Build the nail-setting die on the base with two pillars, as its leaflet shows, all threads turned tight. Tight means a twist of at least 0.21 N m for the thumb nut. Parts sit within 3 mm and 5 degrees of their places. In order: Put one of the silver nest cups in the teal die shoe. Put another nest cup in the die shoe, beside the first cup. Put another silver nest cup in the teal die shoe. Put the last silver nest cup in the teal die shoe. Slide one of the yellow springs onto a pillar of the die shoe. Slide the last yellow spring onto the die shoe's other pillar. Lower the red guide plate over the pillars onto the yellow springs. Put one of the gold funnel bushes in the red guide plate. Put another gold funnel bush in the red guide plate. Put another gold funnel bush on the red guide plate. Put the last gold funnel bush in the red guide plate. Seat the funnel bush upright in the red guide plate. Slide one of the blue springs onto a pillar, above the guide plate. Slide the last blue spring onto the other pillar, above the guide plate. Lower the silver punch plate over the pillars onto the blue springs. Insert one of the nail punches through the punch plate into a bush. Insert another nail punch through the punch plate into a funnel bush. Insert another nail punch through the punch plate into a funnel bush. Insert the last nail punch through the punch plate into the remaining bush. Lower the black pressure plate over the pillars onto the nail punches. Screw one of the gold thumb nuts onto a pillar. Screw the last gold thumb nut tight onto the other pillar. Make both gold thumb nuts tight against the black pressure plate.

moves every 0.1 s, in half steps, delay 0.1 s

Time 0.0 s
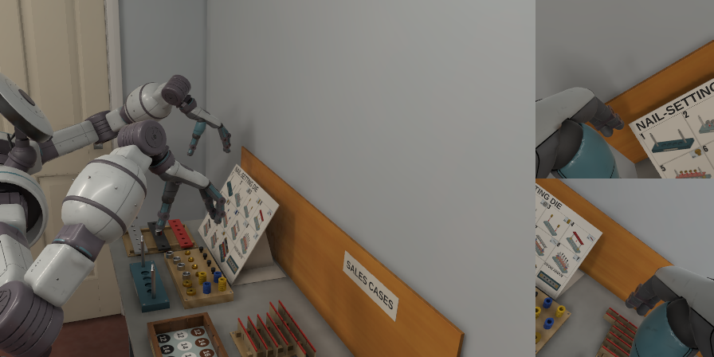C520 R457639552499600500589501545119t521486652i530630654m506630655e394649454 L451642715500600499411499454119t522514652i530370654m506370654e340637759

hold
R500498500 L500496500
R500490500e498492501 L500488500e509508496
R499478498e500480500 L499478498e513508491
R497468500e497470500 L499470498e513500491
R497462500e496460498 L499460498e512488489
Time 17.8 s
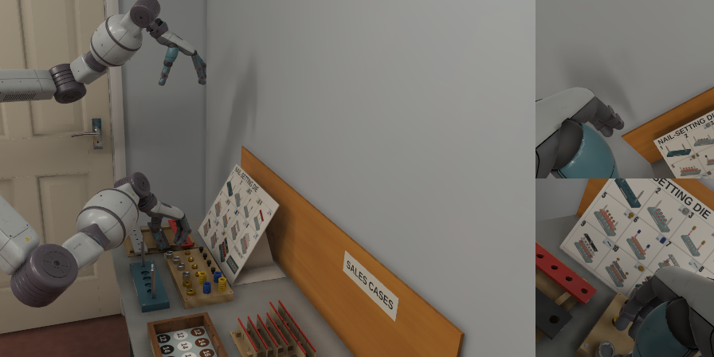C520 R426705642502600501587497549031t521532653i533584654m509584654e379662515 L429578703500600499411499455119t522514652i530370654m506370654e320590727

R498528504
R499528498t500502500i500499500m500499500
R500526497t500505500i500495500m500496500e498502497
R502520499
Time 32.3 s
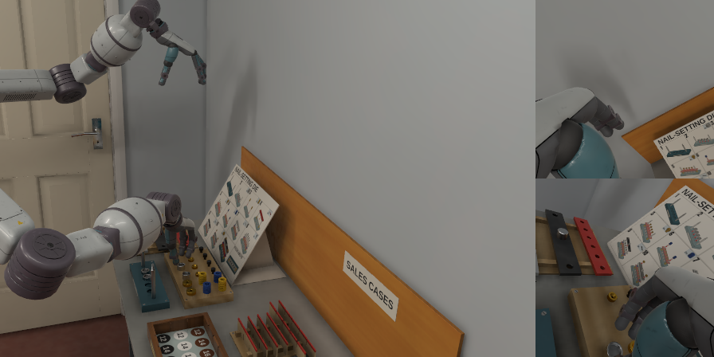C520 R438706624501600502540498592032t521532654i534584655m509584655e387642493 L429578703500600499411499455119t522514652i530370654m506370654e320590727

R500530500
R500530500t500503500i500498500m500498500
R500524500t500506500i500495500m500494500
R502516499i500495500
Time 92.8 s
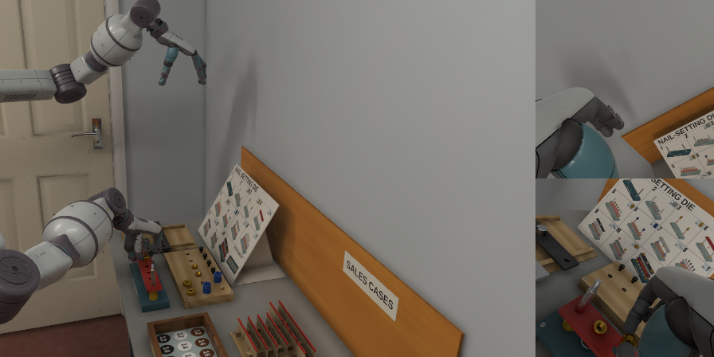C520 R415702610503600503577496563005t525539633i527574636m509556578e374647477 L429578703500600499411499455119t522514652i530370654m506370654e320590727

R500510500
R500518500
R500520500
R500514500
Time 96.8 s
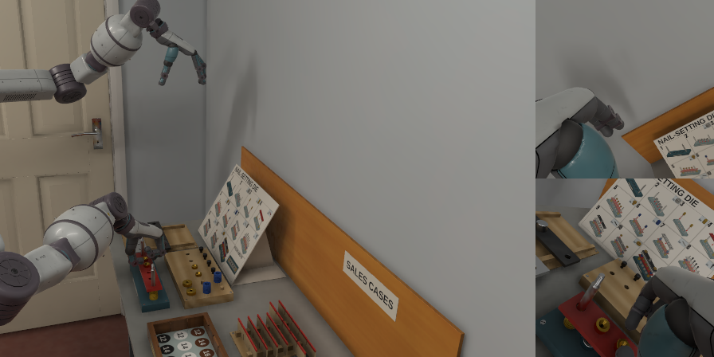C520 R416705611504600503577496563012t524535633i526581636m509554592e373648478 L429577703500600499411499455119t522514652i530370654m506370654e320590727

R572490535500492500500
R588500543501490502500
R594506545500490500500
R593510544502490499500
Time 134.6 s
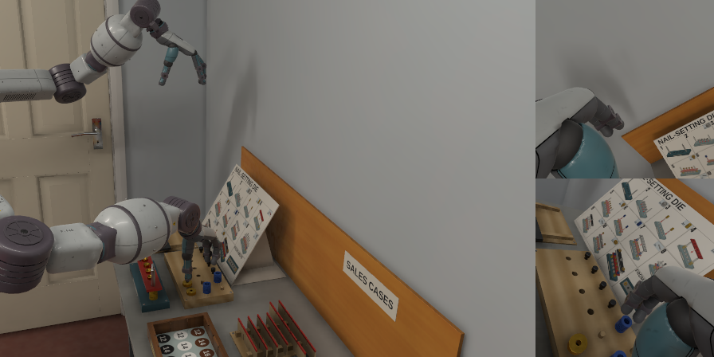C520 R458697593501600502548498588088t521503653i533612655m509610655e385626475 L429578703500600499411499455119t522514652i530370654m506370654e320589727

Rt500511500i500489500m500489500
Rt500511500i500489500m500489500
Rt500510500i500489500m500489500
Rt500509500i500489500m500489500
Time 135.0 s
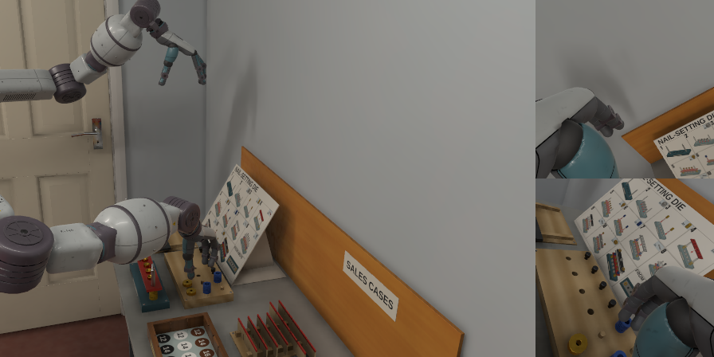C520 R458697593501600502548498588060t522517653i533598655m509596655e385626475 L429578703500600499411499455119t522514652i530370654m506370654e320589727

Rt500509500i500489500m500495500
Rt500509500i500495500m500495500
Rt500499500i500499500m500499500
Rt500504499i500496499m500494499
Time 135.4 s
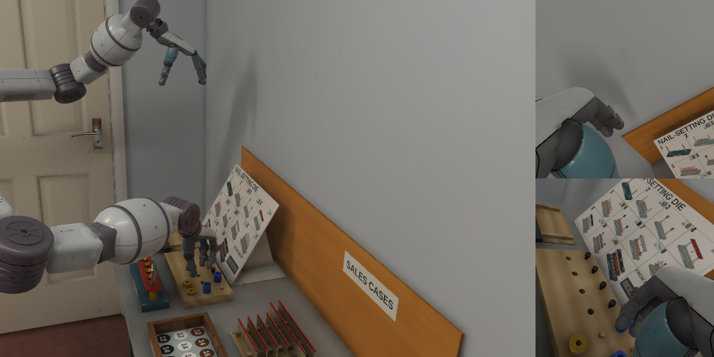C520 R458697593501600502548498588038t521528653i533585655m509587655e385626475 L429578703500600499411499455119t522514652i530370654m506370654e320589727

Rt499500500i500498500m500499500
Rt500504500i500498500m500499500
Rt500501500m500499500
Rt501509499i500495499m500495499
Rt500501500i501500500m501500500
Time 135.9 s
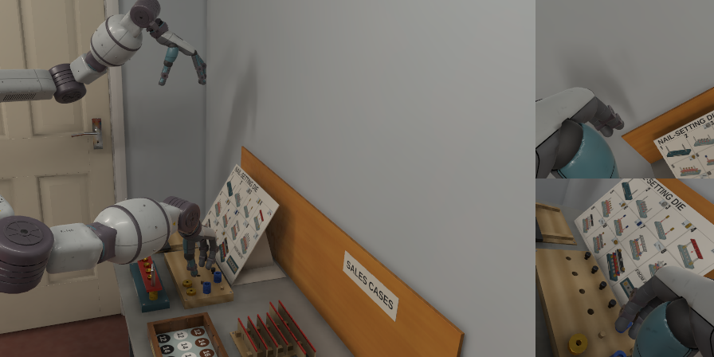C520 R458697593501600502548498588032t521531653i533583655m509583654e385626475 L429578703500600499411499455119t522514652i530370654m506370654e320589727

Rt500501500i500499500m500501500
R502498499t500498501i500503501m500503501
hold
R504498499i500501500
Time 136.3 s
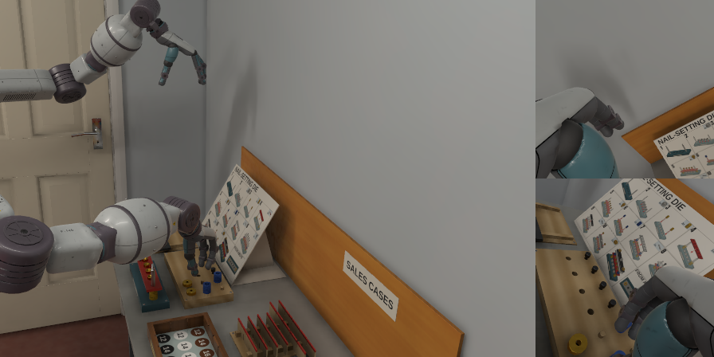C520 R458697593501600502548498588030t522533653i534583655m509583654e385626475 L429578703500600499411499455119t522514652i530370654m506370654e320589727

R506500498
R506502498
R506504498
R509504499
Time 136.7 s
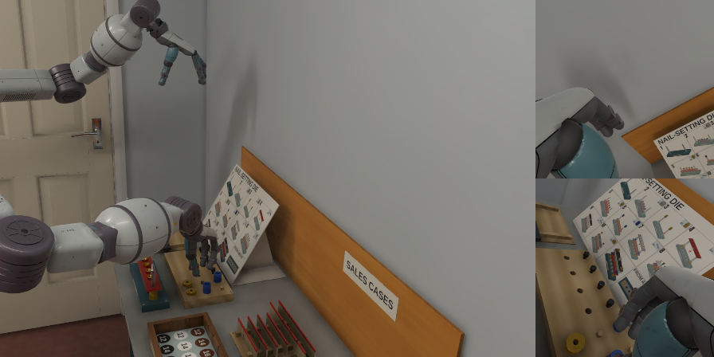C520 R459697593501600502548498588030t522533653i534583655m509583655e386626475 L429578703500600499411499455119t522514652i530370654m506370654e320589727

R509504499
R509506499
R509510499
R509510499
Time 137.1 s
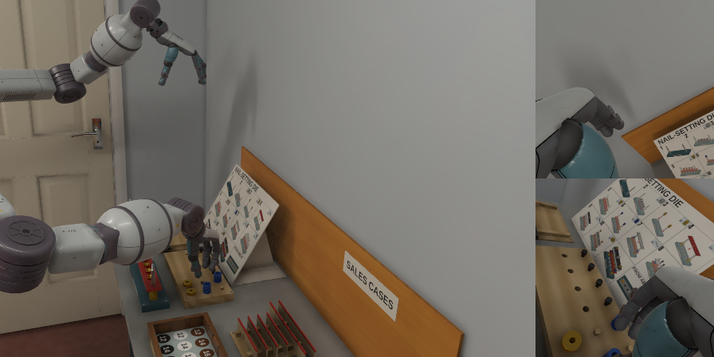C520 R461698592501600502548498588030t522533653i534583655m509583655e386627476 L429578703500600499411499455119t522514652i530370654m506370654e320589727

R506510498
R506508498
R506510498
R504508499
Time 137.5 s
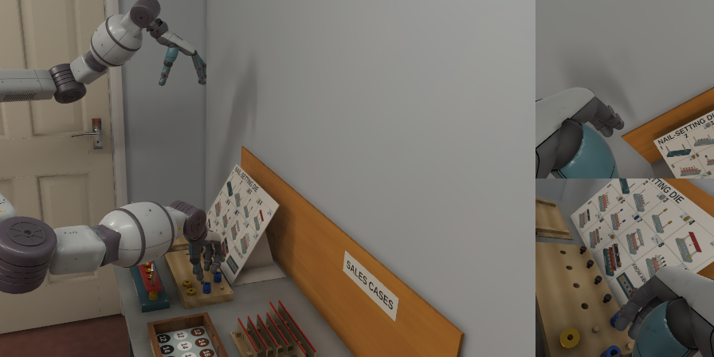C520 R462700592501600502548498588030t522533653i534583655m509583655e386628476 L429578703500600499411499455119t522514652i530370654m506370654e320589727

R502508499
R502508499
R504508499
R503508500
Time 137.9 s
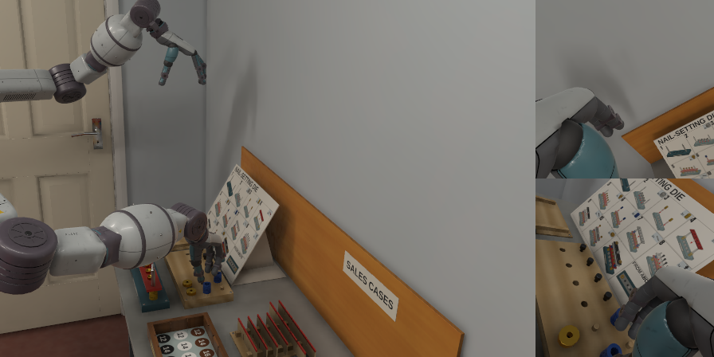C520 R463702592501600502548498588030t522533653i534583655m509583655e386628477 L429578703500600499411499455119t522514652i530370654m506370654e320589727

hold
R500504500
R500504500
R500506500
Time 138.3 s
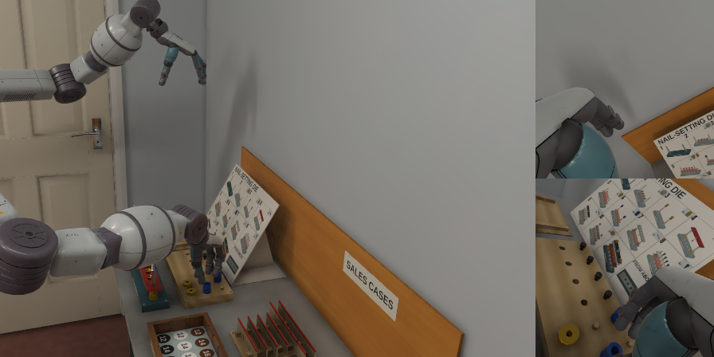C520 R463703592501600502548498588030t522533653i534583655m509583655e386629477 L429578703500600499411499455119t522514652i530370654m506370654e320589727

hold
R500502500
hold
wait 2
R500510500
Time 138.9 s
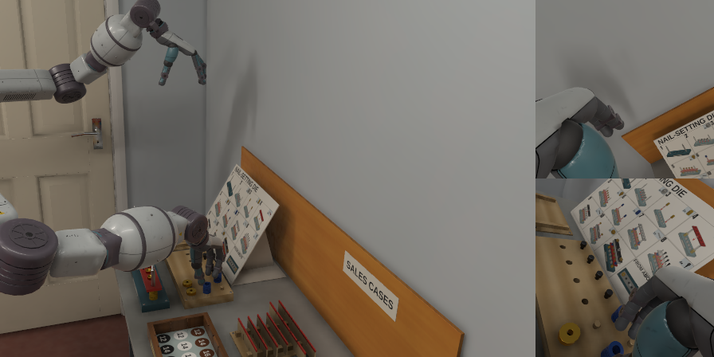C520 R463704592501600502548498588030t522533653i534583655m509583655e386629478 L429578703500600499411499455119t522514652i530370654m506370654e320589727

R500520500
R500530500
R500530500t500503500i500498500m500498500
R500526500t500506500i500495500m500494500
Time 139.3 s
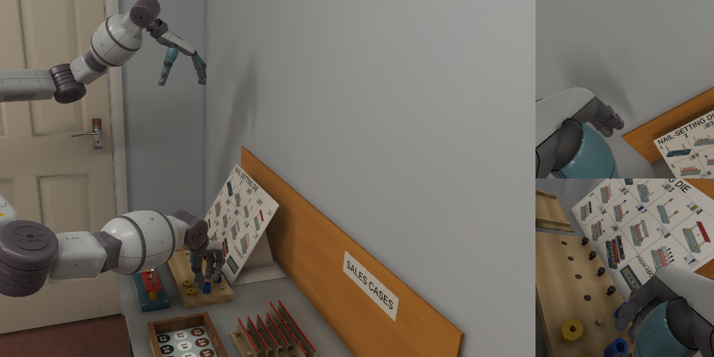C520 R463708592501600502547498588030t522533653i534583655m509583655e386630478 L429578703500600499411499455119t522514652i530370654m506370654e320590727

R500518500i500495500
Rt500505500i500495500m500494500
Rt500505500i500495500m500494500
R500500500t500500499i500495500m500494500
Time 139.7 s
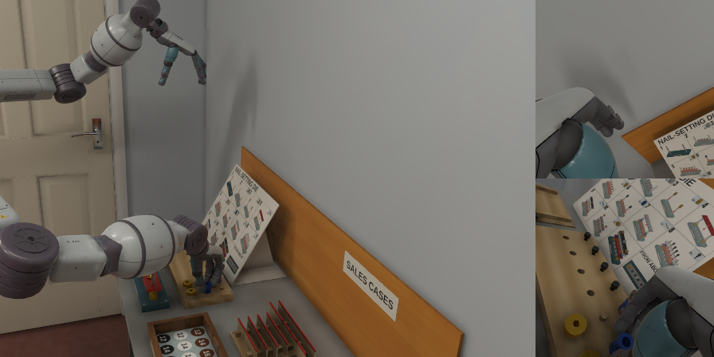C520 R463711592501600502548498588019t522538654i534577655m509577655e385632479 L429578703500600499411499455119t522514652i530370654m506370654e320589727

Ri500494500m500500499
Rt500507498i499498499m500497498
Rt501517496i499497498m500494497
Rt502523494i499494497m499491496
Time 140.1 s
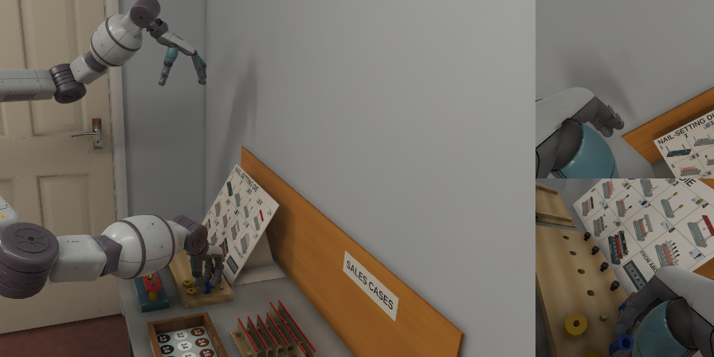C520 R463711592501600502548498588016t522538653i534574655m509575655e385632479 L429578703500600499411499455119t522514652i530370654m506370654e320589727

Rt501517496i499494498m499492497
Ri499493498
R500496500m500491497
R500488500
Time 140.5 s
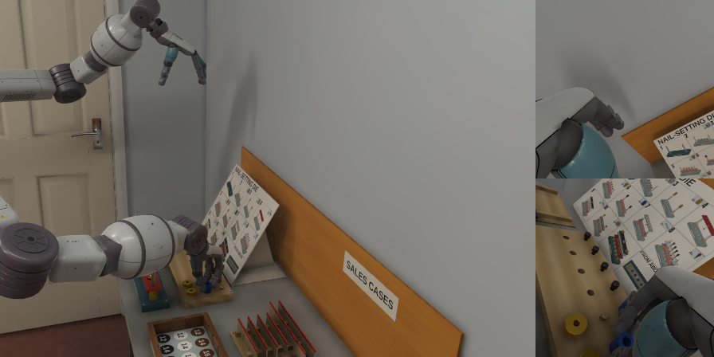C520 R463711592501600502548498588014t522541653i534575654m509575655e385632479 L429578703500600499411499455119t522514652i530370654m506370654e320589727

R500474500
R500460500
R494442499500504500500
R482422496500510500500t501517495i498492498m499490496
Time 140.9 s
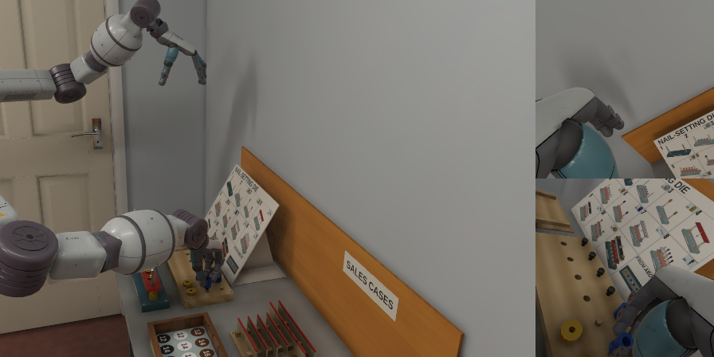C520 R463705592501600502548498588014t522540653i534575655m509575655e386630478 L429578703500600499411499455119t522514652i530370654m506370654e320589727

R461410491500518500500t501519494i498491497m499489495e493458456
R439414484500524500500t501521493i498490497m499488495e485456444
R420430481501526502500e475462441
R408444478501528502500e469468443
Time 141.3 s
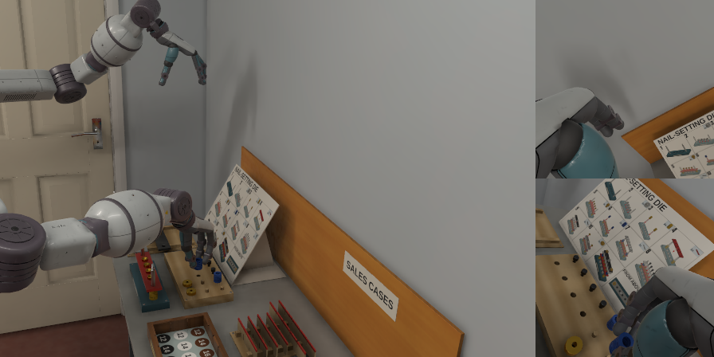C520 R454688590502600502559497581014t522541653i534574655m509575655e384623470 L429578703500600499411499455119t522514652i530370654m506370654e320590727

R404456476500528500500
R401472475498526501500
R410484478500522503500
R427492484500516503500
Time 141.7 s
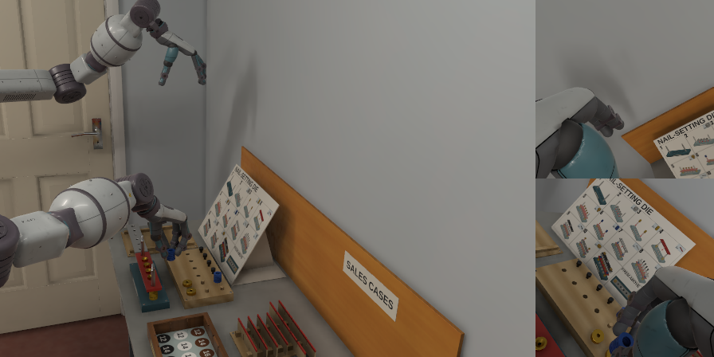C520 R435680585502600502573497568014t522541653i534574655m509575655e377617459 L429578703500600499411499455119t522514652i530370654m506370654e320590727

R446502487500510503500
R465508493
R484508494500502500500
R494506499t500515495i499493497m500492496
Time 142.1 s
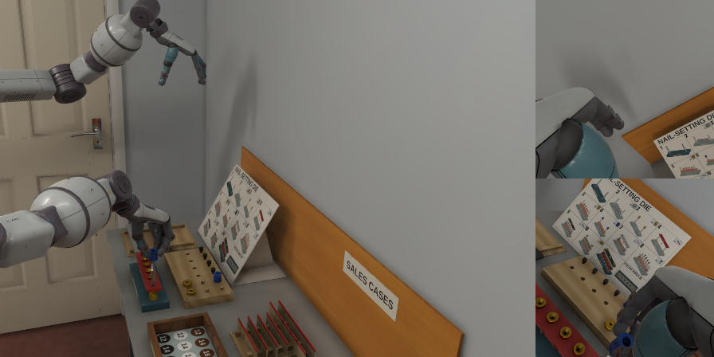C520 R425680583502600502577498564014t522541653i534574655m509575655e373616454 L429578703500600499411499455119t522514652i530370654m506370654e320590727

hold
R501500502498500501500m500492497
hold
hold
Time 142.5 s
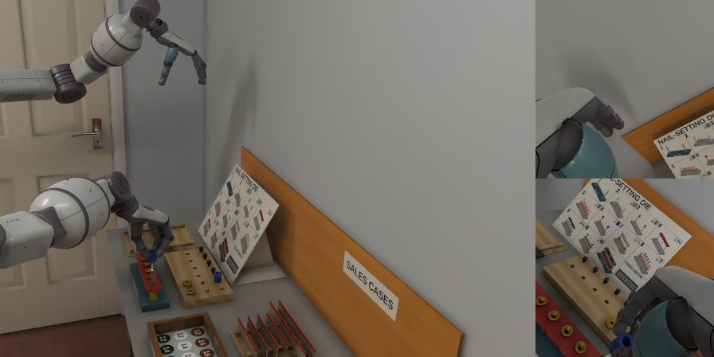C520 R425681583502600501577498563014t522540653i534574654m509575655e373616454 L429578703500600499411499455119t522514652i530370654m506370654e320590727

R500508500
R500518500
R500526500
R500532500
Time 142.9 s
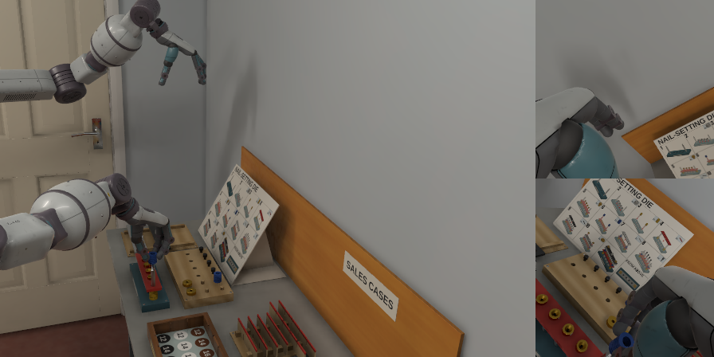C520 R425683583502600501577498563014t522540653i534574654m509576655e373617455 L429578703500600499411499455119t522514652i530370654m506370654e320590727

R500546500
R500562500
R500566500
R500560500e495520506
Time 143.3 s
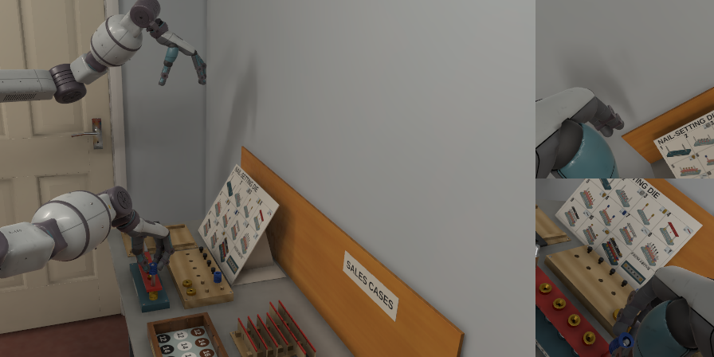C520 R425693583501600501577498563014t522540653i534574654m509576655e372620456 L429578703500600499411499455119t522514652i530370654m506370654e320590727

R500542500502500499500e498512504
R500528500
Rt501517495i498493498m499491496
R501504502t501515495i498494498
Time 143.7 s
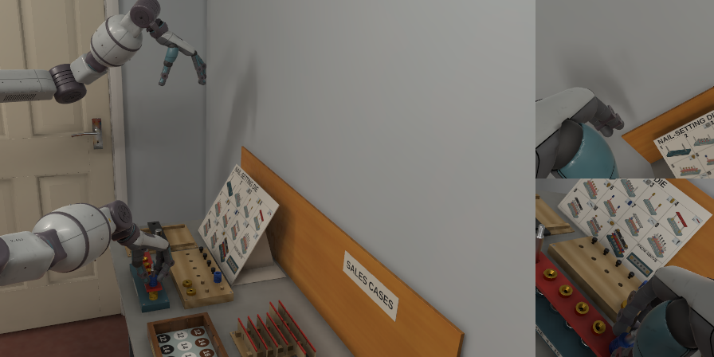C520 R425701583502600502577498563014t522540653i534574654m509575655e371624456 L429578703500600499411499455119t522514652i530370654m506370654e320590727

hold
Rt501516495i499493498
Rt500515496m500492497
Rt500508498i499497499m500496498
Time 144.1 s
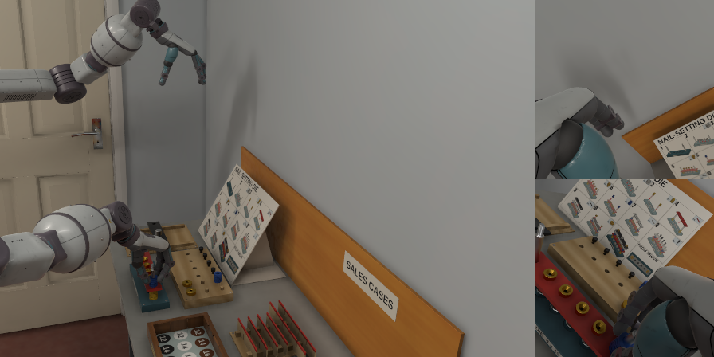C520 R425701583502600502577498563014t522540653i534574654m509575655e371624457 L429578703500600499411499455119t522514652i530370654m506370654e320590727

Rt499500500i499500500m500499500
Rt500499500i500501500m500501500
Ri500501500
Ri500501500m500501500
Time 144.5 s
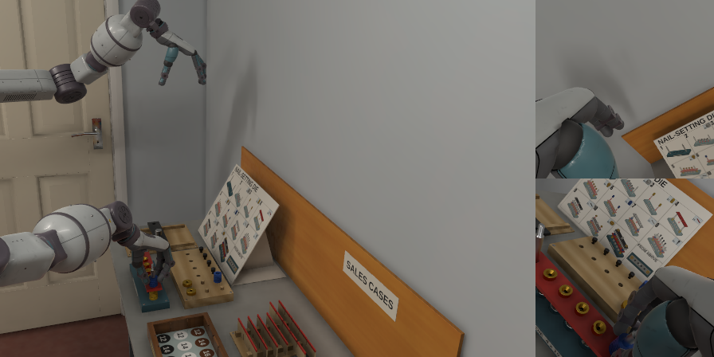C520 R425701583502600502577498563018t522538653i534576654m509576655e371624457 L429578703500600499411499455119t522514652i530370654m506370654e320590727

Rt500500499i500501500m500501500
Rt500496500i500505500m500505500
Rt500494500i500506500m500508499
Rm500505499
Rt500498500m500502500
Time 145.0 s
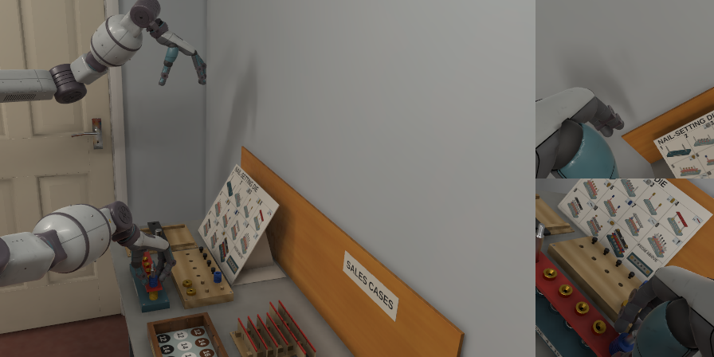C520 R425701583502600502577498563028t522534653i534581654m509583654e371624457 L429578703500600499411499455119t522514652i530370654m506370654e320590727

hold
Rt500501500
R500492500
R500478500
R500456500
R500436500
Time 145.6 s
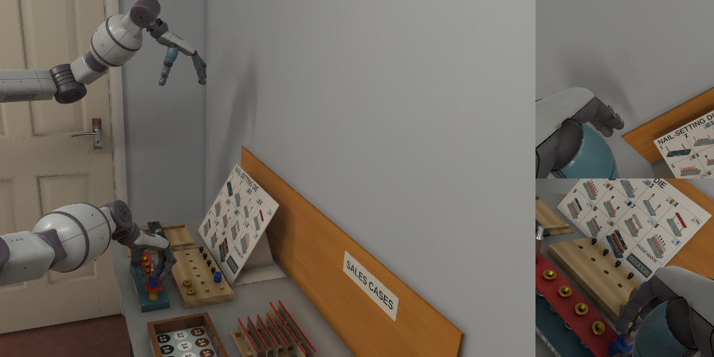C520 R425700583502600502577498563029t522533653i534582655m509583655e372623456 L429578703500600499411499455119t522514652i530370654m506370654e320590727

R500430500t500499500i500501500
R500440500
R509458506
R529470516
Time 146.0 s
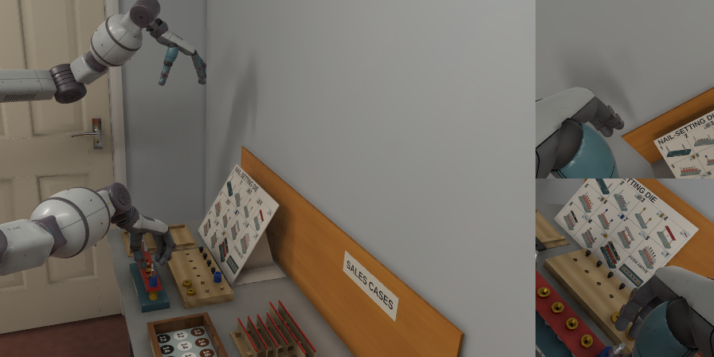C520 R425687583502600502577497563030t522533653i534583655m509583655e372618455 L429577703500600499411499455119t522514652i530370654m506370654e320590727

R552484531
R577494546e538528556
R593504554e543534570
R601510558e545536576
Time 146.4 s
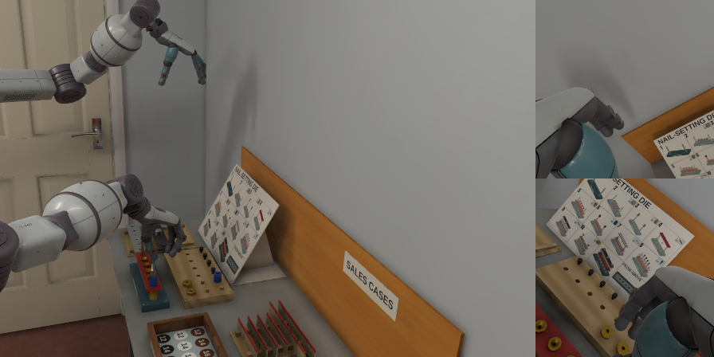C520 R434683588501600502577498563031t522532653i534583655m509583655e377621461 L429578703500600499411499455119t522514652i530370654m506370654e320590727

R600522556e541540581
R600530556e538538584
R595540553e532536583
R584554548e526536577
